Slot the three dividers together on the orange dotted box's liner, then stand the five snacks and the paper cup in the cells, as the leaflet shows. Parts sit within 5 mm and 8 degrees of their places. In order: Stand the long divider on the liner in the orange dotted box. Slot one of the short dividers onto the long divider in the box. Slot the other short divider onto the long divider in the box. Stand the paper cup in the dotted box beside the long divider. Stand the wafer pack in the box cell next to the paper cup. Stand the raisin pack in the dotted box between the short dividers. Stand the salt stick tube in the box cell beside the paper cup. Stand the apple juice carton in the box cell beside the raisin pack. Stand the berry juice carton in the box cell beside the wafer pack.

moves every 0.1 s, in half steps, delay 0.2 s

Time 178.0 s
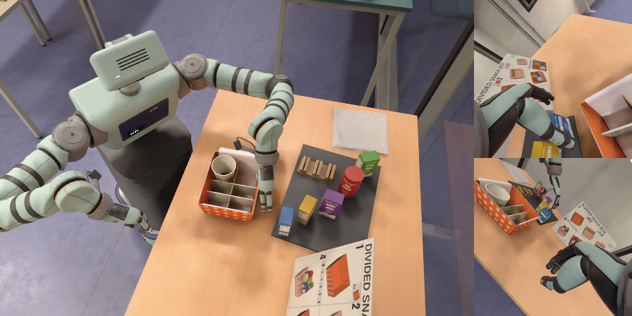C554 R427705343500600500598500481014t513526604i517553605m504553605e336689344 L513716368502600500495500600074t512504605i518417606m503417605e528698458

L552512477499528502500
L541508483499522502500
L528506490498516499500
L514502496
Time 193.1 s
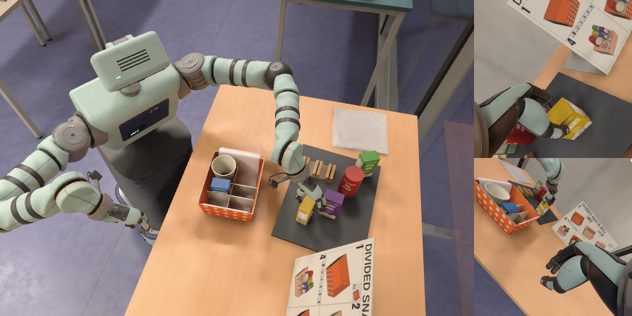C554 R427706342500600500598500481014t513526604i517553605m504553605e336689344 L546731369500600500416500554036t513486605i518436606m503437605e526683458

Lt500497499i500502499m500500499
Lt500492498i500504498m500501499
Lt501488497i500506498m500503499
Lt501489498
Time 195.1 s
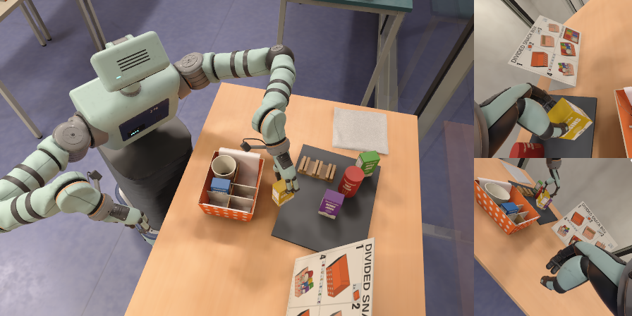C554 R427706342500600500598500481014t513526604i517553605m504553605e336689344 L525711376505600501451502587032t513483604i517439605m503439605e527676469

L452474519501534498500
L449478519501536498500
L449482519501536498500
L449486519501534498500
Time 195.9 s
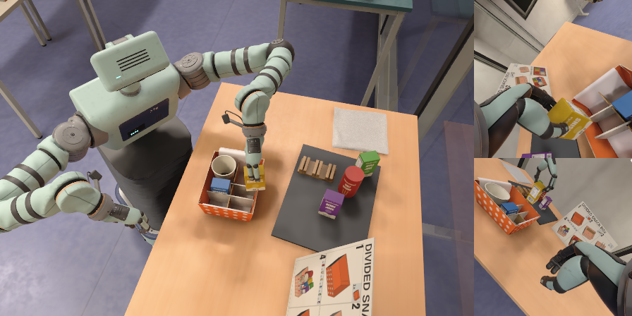C554 R427706342500600500598500481014t513526604i517553605m504553605e336689344 L503705383509600499502501600032t513483604i517439605m503439605e528675474

L471508512500520500500e502504501
L479506508500514500500
L486502507500508500500
L493502505500504500500
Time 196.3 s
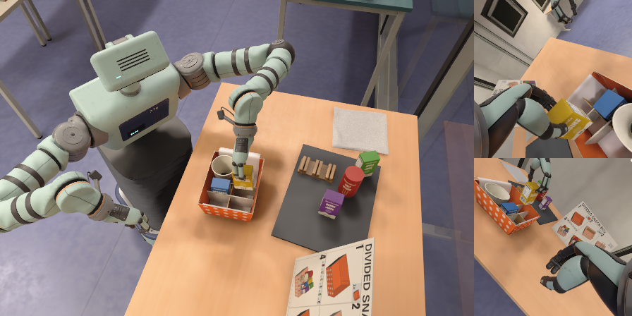C554 R427706342500600500598500481014t513526604i517553605m504553605e336689344 L496707386510599497520500598032t512483604i517439605m503439605e528676475

hold
hold
hold
Lt501490498
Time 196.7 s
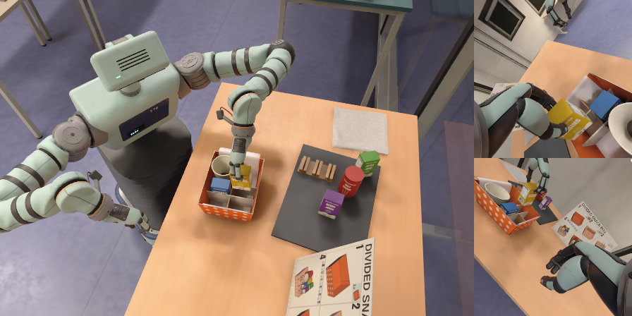C554 R427706342500600500598500481014t513526604i517553605m504553605e336689344 L495708386510599497523500597032t512483604i517439605m503439605e528676475

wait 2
L497510500501500498500
L496526499503498497500
L497538500
L497542503
L499534504
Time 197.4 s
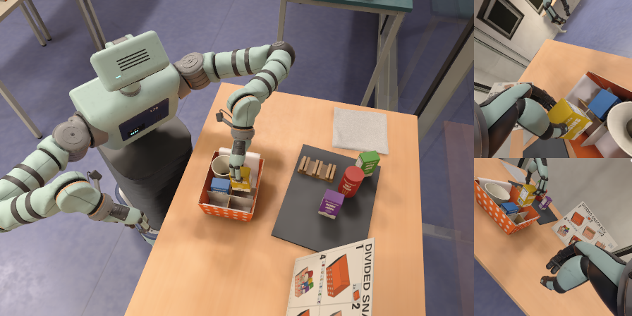C554 R427706342500600500598500481014t513526604i517553605m504553605e336689344 L494711386511599498522499597032t512483604i517440605m503439605e529677474

L500524503
L502522501500500503500
L506524500501500508500
L511528499502500513500
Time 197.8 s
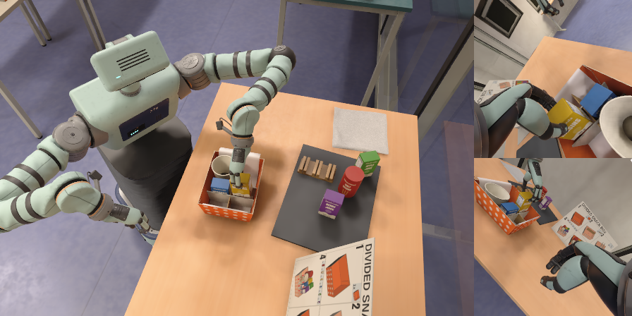C554 R427706342500600500598500481014t513526604i517553605m504553605e336689344 L494719386511599499522499598032t512483604i517440605m503439605e530681474

L511532499504498514500
L507532501502498510500
L502532501t502490499i500507499
L499524502
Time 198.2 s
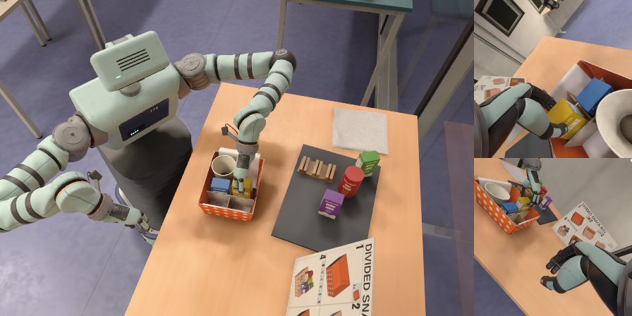C554 R427706342500600500598500481014t513526604i517553605m504553605e336689344 L496726385503600501522499598032t512483604i517440605m503439605e531686475

L497512503t501492499i500506499m500503499
L499504502t500497500i500502500m500501500
Lt499500500i500499500m500499500
Lt499501500i500498500m500498500
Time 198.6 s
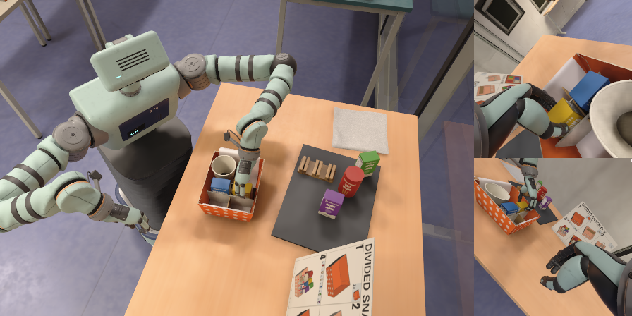C554 R427706342500600500598500481014t513526604i517553605m504553605e336689344 L496732385501600501521499598032t513484605i517440605m503439605e531689475

Lt499502500i500498500m500498500
Lt500502500i500498500m500497500
Lt500504500i500497500m500496500
Lm500497500
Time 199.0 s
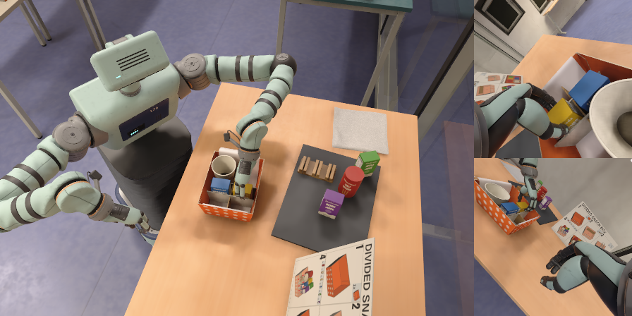C554 R427706342500600500598500481014t513526604i517553605m504553605e336689344 L496732385501600501521499598036t512485605i517437606m503437605e531689475

Lt500501500i500497500
Lm500499500
hold
hold
L500478503
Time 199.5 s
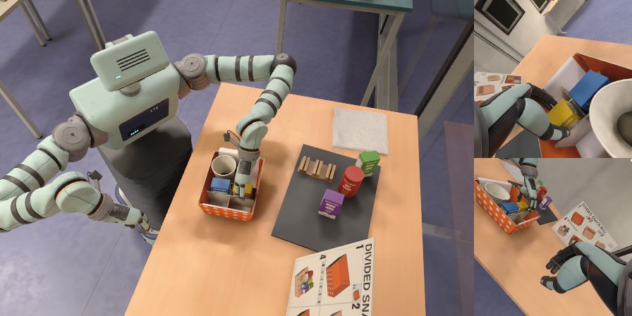C554 R427706342500600500598500481014t513526604i517553605m504553605e336689344 L496732385501600501521499598042t512488605i517433606m503433605e531689475

L502458504
L517442504500496500500
L539436504500492500500t501503500i500497500m500498500
L567456508500484500500t501508500i500492500m500492500
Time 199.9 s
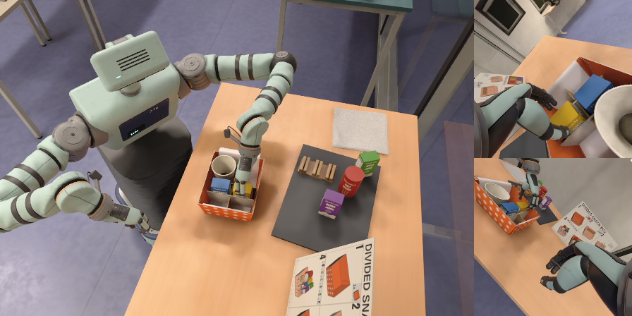C554 R427706342500600500598500481014t513526604i517553605m504553605e336689344 L497727385501600501521499598042t512488605i517433606m503433605e531687475

L591478508500478500500t500513500i500487500m500487500
L601490509500478500500t500513500i500487500m500487500
L603492510500478500500
L601492512498476499500
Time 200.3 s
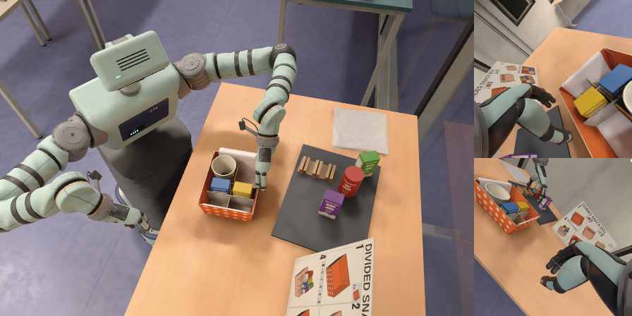C554 R427706342500600500598500481014t513526604i517553605m504553605e336689344 L513719387501600501508499600062t513497605i518423606m503423605e531684480

L600494510498476499500
L600492510498476499500
L600494510498478499500e501502493
L601494509501478498500e499500486
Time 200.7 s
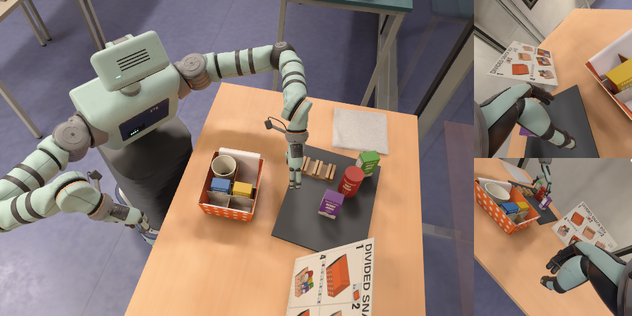C554 R427706342500600500598500481014t513526604i517553605m504553605e336689344 L536718389500600500491500600074t513504605i518417606m503418605e531685484

L601492509501476498500
L601492509498476499500
L598492509498476499500
L596492509500478497500
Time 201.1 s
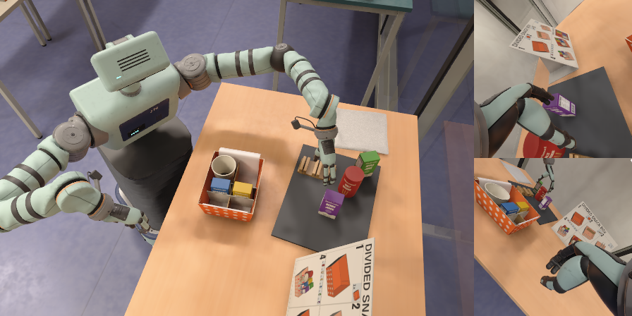C554 R428706342500600500598500481014t513526604i517553605m504553605e336689344 L559717391499600501474499596074t513504605i518417606m503418605e531685482

L587494507500480497500
L564496506500484497500
L541496504500490497500
L519494503500494497500
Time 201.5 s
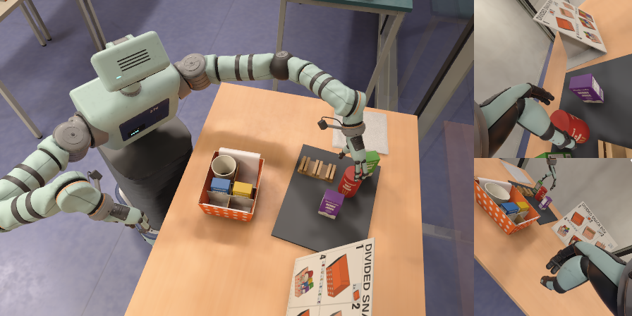C554 R428706342500600500598500481014t513526604i517553605m504553605e336689344 L579716392498600500459499591074t513504605i518417606m503418605e531687474

L504496501
hold
hold
hold
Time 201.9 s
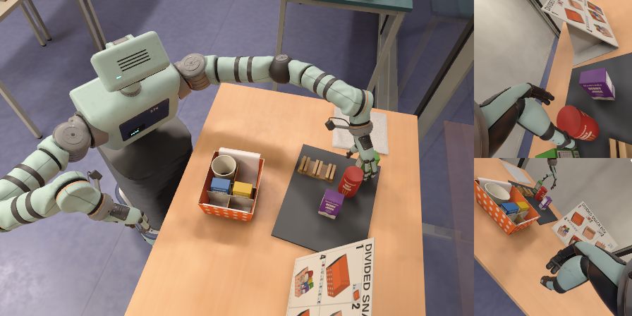C554 R427706343500600500598500481014t513526604i517553605m504553605e336689344 L584716393499600500456499590074t513504605i518417606m503418605e530687471

L500508500498500499500
L500522500
L500532500
L500534500
L497530500
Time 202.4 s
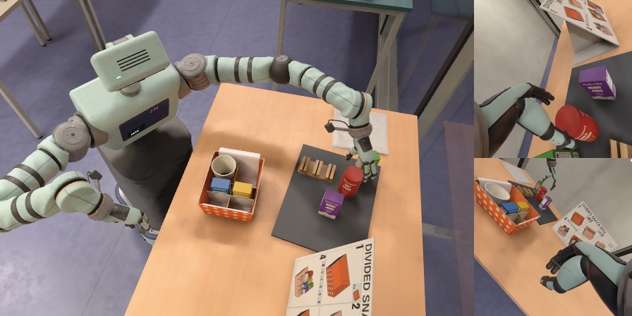C554 R427706342500600500598500481014t513526604i517553605m504553605e336689344 L584719392500600500456500590074t513504605i518417606m503418605e531688471

L496522502
L497512503
hold
hold
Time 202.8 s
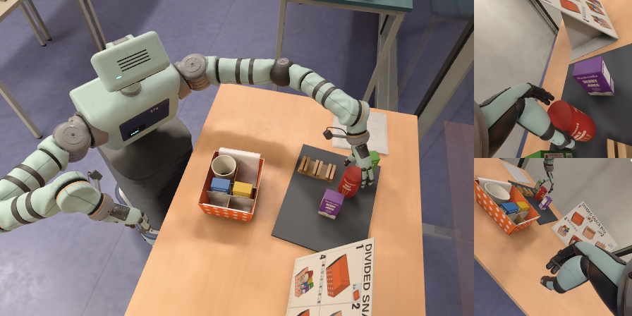C554 R428706342500600500598500481014t513526604i517553605m504553605e336689344 L584726392500600500456500590074t513504605i518417606m503418605e531691472

Lt500498500i500502500m500503500
Lt500496500i500504500m500505500
Lm500505500
Lt500496500i500503500m500505500
Lt500496500i500503500m500505500
Li500503500m500505500
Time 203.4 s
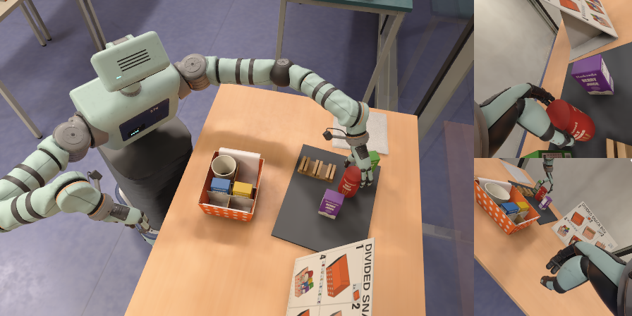C554 R428706342500600500598500481014t513526604i517553605m504553605e336689344 L584726392500600500456500590067t513501605i517421606m503422605e531692472

Lt500497500i500503500m500505500
Lt500497500i500503500m500505500
Lt500497500i500503500m500505500
Lt500501500i500503500m500502500
